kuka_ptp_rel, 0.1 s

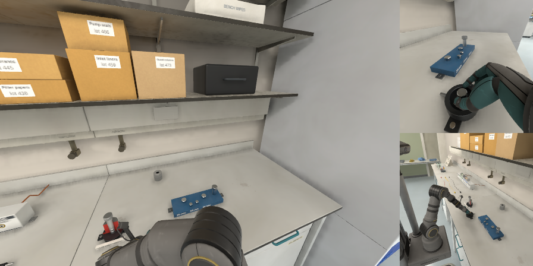R joints -25 18 29 117 115 -79 14, 424 171 39, 71 -1 -70, -1 -100 0, 15, tips 12 20 104, 13 59 105, 5 36 62. Torso joints 489. Base. Camera 27 129 600, 88 -30 -36, -32 -95 0

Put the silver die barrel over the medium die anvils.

PTP_REL {A1 0.06, A2 -0.39, A3 0.09, A4 -0.02, A5 0.23, A6 -0.11, A7 -0.36}
GRIP(18.1)
SET_thumb({thumb_x 0.5, thumb_y -2.8, thumb_z 0.0})
SET_index({index_x 0.0, index_y 3.1, index_z 0.0})
